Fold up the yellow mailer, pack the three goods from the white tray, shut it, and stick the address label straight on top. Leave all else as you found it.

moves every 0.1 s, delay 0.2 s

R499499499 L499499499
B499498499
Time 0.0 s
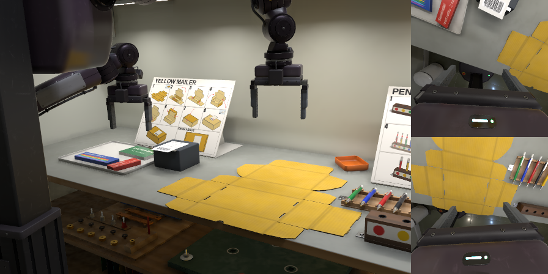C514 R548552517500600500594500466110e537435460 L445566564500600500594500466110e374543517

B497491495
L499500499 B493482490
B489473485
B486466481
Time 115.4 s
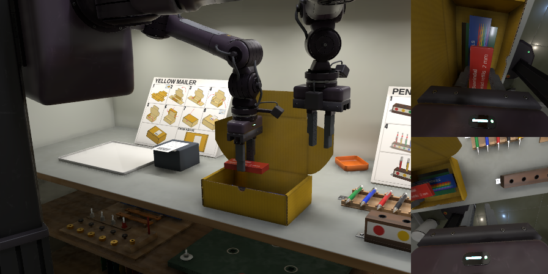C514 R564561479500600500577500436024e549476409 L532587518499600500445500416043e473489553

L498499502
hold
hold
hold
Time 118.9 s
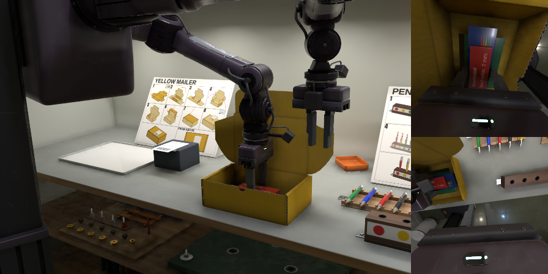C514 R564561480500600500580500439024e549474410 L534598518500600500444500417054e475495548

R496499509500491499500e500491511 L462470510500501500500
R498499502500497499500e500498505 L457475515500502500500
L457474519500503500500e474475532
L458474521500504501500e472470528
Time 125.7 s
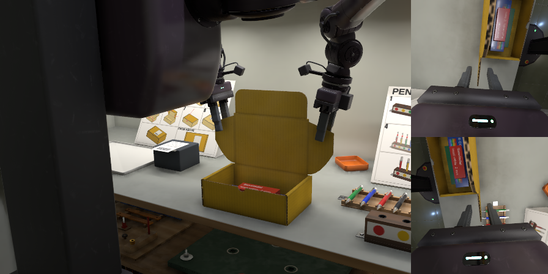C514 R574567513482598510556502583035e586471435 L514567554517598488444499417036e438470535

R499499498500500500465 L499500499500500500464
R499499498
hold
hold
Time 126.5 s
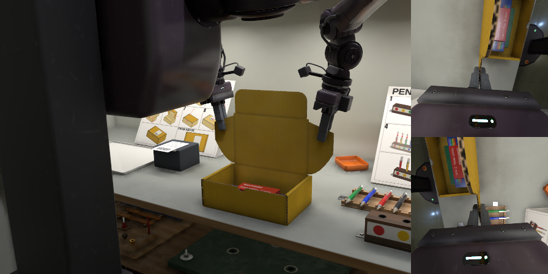C514 R574567513482598510556502583002e586471435 L514567554517598487444499417002e438470535

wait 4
R500500499 L500500498
hold
hold
R498500497500508500500 L498500496500492500500
R497500495500516500500 L497500494500484500500
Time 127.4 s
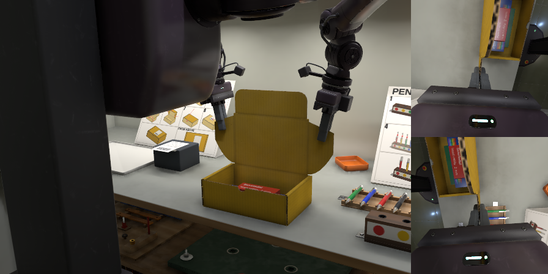C514 R574567513482598510556501583002e586471435 L514567554517598487445499417002e438470535

R495500494500519500500 L497500493500482500500
R495500494500519500500 L497500493500482500500
R495500495500518500500 L498500493500481500500
R495500496500519500500 L498500493500481500500
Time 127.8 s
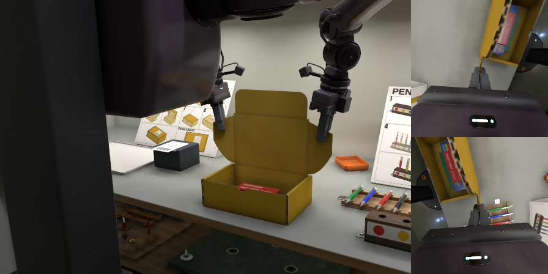C514 R573567512485598514573501568002e589473431 L513567552519598492464499407002e433472536

R495500496500519500500 L499500493500481500500e499502500
R494500496499519500500e501501499 L499500493499481500500
R494500497499519500500 L499500493499481500500
R494500497499518500500 L500500493500481501500
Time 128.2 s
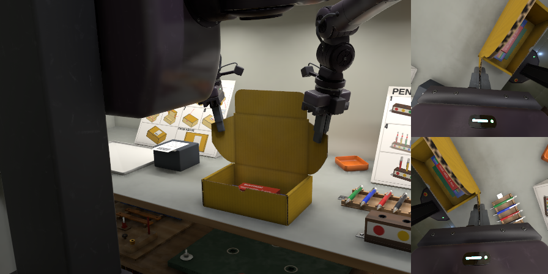C514 R571567510490598518588500548002e590475428 L513567550520598497488500401002e430473536

R494500498499518500500 L500500493500481500500
R494500498499519500500 L500500493500482500500
R494500498499519500500 L501500493500482501500
R493500499499519500500 L501499493500482501500
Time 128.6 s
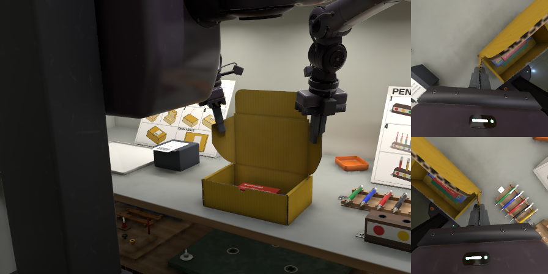C514 R569567509496598520598501518002e591476427 L513567547520598504521500402002e429475536

R493500499499518500500 L501500493500482500500
R494500499499518500500e496500509 L502500494500481500500
R494500500499518500500 L503500494500481501500e512501499
R494500500499519500500 L503500494500482501500e512501499
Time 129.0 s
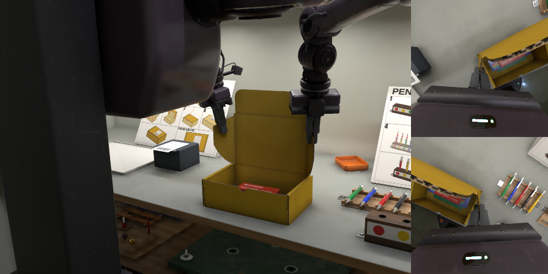C514 R566567509502598520599500489002e590477429 L514567545518598509547500412002e431476536

R494500501499519500500e494504512 L503500495500482500500e513502498
R494500500500518499500 L502500494500482500500
R492502497504515497500 L500502492504484497500
R491503495507513495500 L497503491507487494500
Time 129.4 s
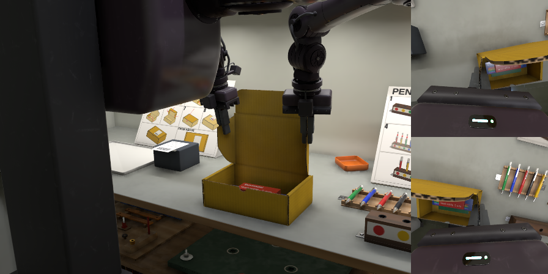C514 R564567510508598519592500461002e588478433 L515567543515598514570500429002e435477536

R490505492511510493500 L494505488510491492500
R490507490513507491500 L493507488512493490500
R490509488514504490500 L492508487513496489500
R491510488514501490500 L492510488514499489500e493509500
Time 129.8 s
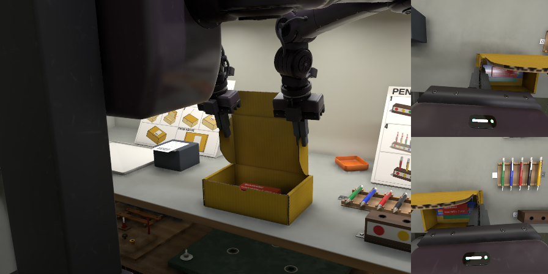C514 R560569508520593530584500446002e589481430 L514569538520593529581501442002e432480536

R492511489514500489500 L492511489514500490500e494513500
R492510490513500490500e501520492 L492510489513500490500e489522499
R495506493507500494500e501517492 L494506493507500494500e490517499
R498502497502500498500 L497502497502500498500
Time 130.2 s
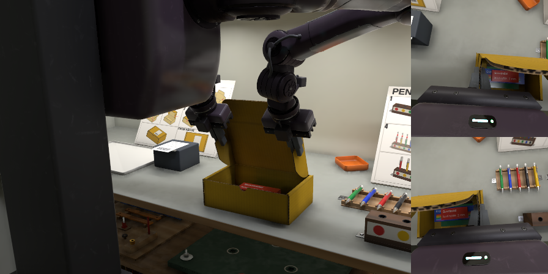C514 R557572503532582548583500444002e590485428 L512573534532582548583500444002e430484536

hold
L500500499
R500500499500500500528
hold
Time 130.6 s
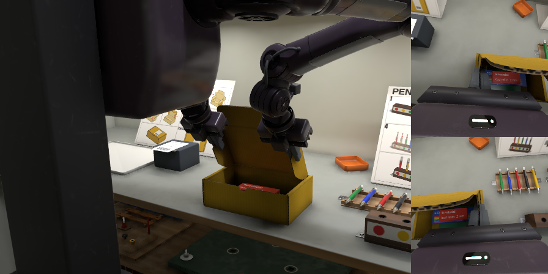C514 R556574502536576553583500444002e591489426 L511574532536576553583500444002e427488535

hold
hold
R499499500
hold
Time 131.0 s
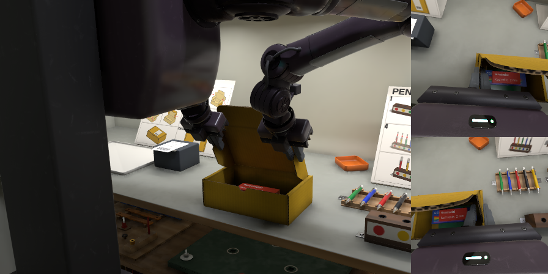C514 R556574502536577553583500444030e591489425 L511574532536576554583500444002e427488535

R498496498500500500506
R492484489500499500500e501509490
R488473481500497499500e503516482
R491475483501491497500e505506474
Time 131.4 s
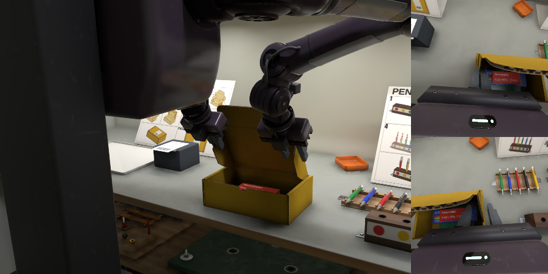C514 R555573501536577553583500444036e591489425 L511574532536576553583500444002e427488535

R495483490503486495500e509490467
R498488493503484495500
R499488494503483495500
R498488494503483495500
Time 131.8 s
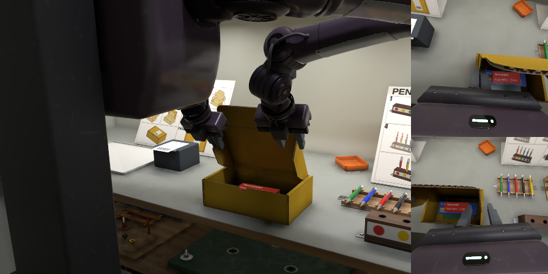C514 R552563495529573562592496461036e595489410 L511574532536576553583500444002e427488535

R498488494503483495500
R498487494503482495500
R498487494504482495500e495490464
R497488495504483495500
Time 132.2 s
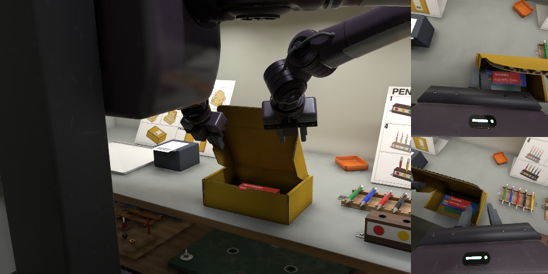C514 R552558492517569571598490485036e597483393 L511574532536576553583500444002e427488535

R496488498503483495500
R496488500503483494500
R495488501503483494500e495503480
R495487502503483495500
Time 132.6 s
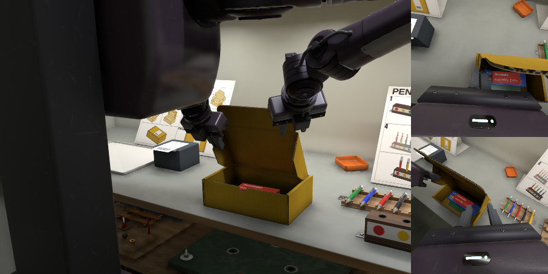C514 R551553491505564576598484507036e595481383 L511574532536576554583500444002e427488535

R495488503503483495500
R494487504503483495500
R494487503503483495500
R494488503503483495500
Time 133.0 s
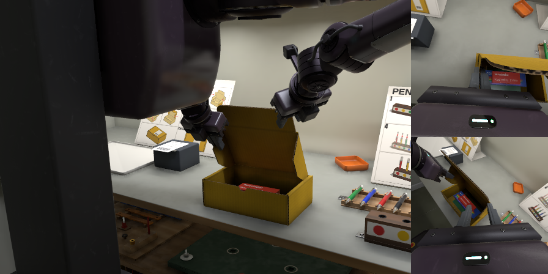C514 R549547492487560579590474534036e593481374 L511574532536576554583500444002e427488535

R494488504503483495500
R493490507503484495500
R491491510503484495500
R488492516503483495500
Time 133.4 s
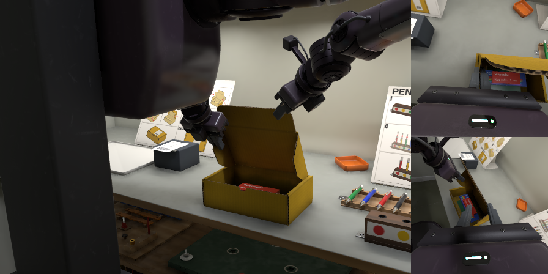C514 R547543494473558577579467552036e593480373 L511574532536576554583500444002e427488535

R486494520502483495500e509490534
R486495522503483495500
R486497522503484495500
R485506521502491497500
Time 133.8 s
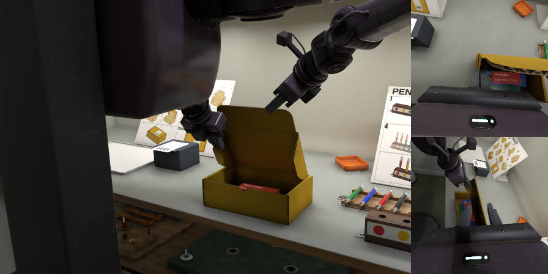C514 R541540501458557571560459569036e596477383 L511574532536576553583500444002e427488535

R485514521
R485518521500500500500
R486517520
R491510512
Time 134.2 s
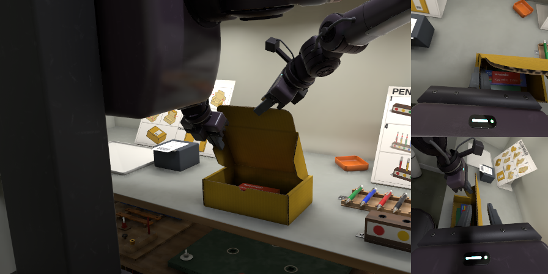C514 R535544511452557567550455574036e597477398 L511574532536576554583500444002e427488535

hold
hold
R499499498500500500464
hold
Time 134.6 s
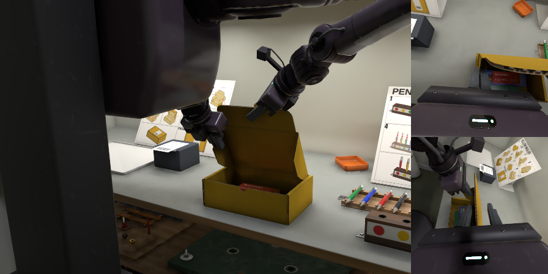C514 R532548515452557567550455574036e597479406 L511574532536576553583500444002e427488535

hold
hold
hold
hold
R500499500
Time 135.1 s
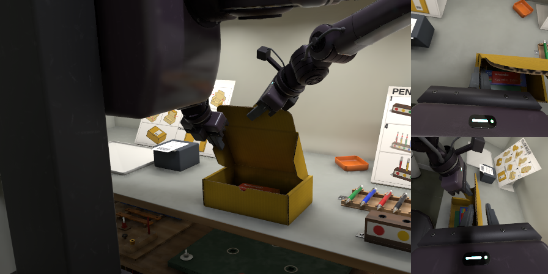C514 R532548515452557567550455574013e596479406 L511574532536576553583500444002e427488535

hold
hold
hold
L499500499500500500522
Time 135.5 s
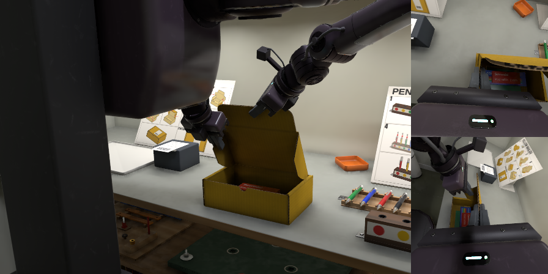C514 R531548515452558566550456575002e596479406 L511574533536577553583500444002e427488535

hold
hold
hold
hold
hold
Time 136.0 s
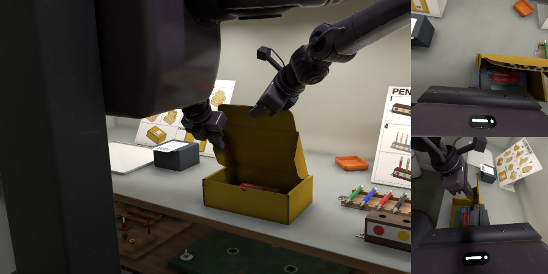C514 R532548515452558566550456575002e596479406 L511574533535577553583500444009e427488535

hold
hold
L494490493e495505499
L485475483e490508499
L478472486500503501500e480499500
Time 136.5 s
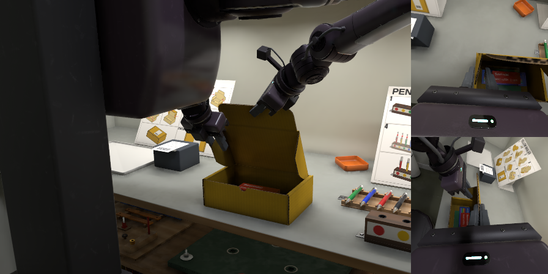C514 R532548516453558567550455574002e597479406 L510573531536577553583500444024e426489535

L477483501500509505500
L478494512499514508500
L480499517498516508500
R498501498503500498500 L488503519498516507476
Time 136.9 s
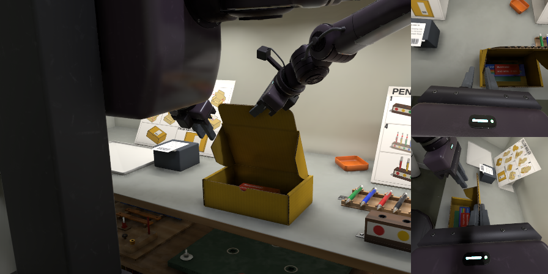C514 R532548515453558567550455574002e597479406 L502565529536579549577504437024e417487535

R496503495509500493500 L499508520498516508500
R495505493514500490500e500507493 L507510520498517508500
R495506493515500489500 L510511521499517508500
R495506493515500489500 L510512521499516508500
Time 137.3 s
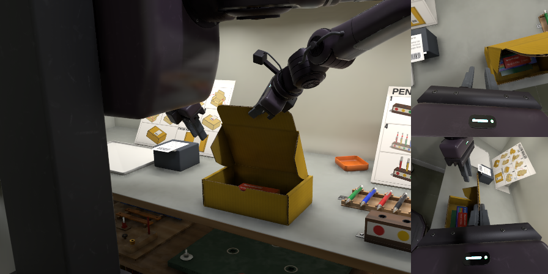C514 R531548514456554572547445569002e597480404 L498568538537585537559509420024e403483531

R495507493515500489500 L510512521498516508500
R495507493515500490500 L510512521498516507500e521496505
R495508494515499490500 L510512520499515508500
R495509494515499489500 L512512516499515508500
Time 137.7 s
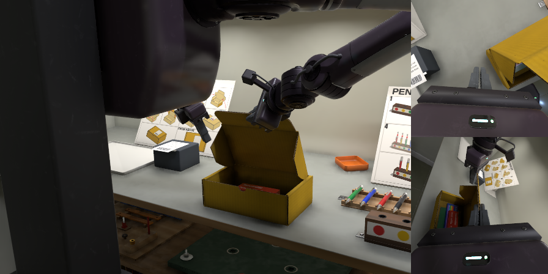C514 R529551512464542584536424553002e597486401 L503573548535590525535512407000e407483533

R495509494515499489500 L516513509498516508500
R496510494514499490500e494526501 L520513503498516508500
R496510494514500490500 L523513499499516508500
R496510495514500490500 L523514497499515508500
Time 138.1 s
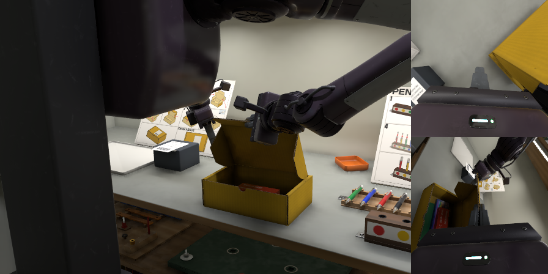C514 R528553510470526592522408533002e595494401 L509579554528595514510512401000e419482535

R497511495514500490500 L524514497499515507500
R497511496514500489500 L523513497499516507500
R497511496514500489500 L523513496499516508500
R497511497514500490500e488525505 L524512490499515508500
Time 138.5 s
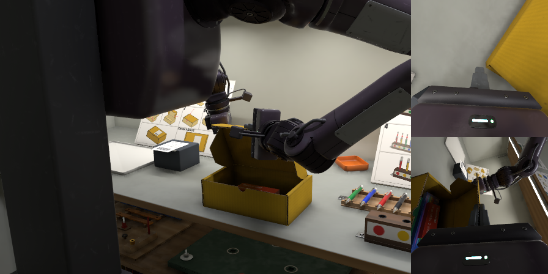C514 R527557509472506596505400507002e591508403 L521587554518598505482508402000e443484534

R498511497513500490500e487525504 L527510481499515508500
R498511497513500490500 L528508476498516508500
R498512498514500489500 L528508474498516508500
R499512498514500489500 L527508471499513507500
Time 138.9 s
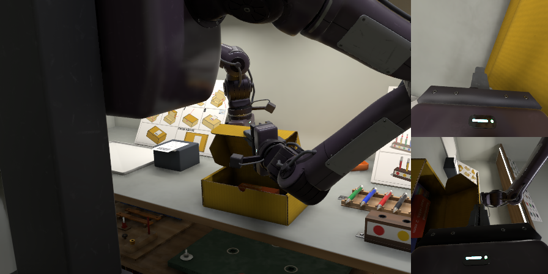C514 R527560508472489595492401487002e587515405 L532591549508600499461503408000e460487529

R499511499513500490500 L527508467500509504500
R499511499507500495540 L520506473501506502500
R498511498496501502500 L508502486
R499510499488501508500 L499499497502500499500
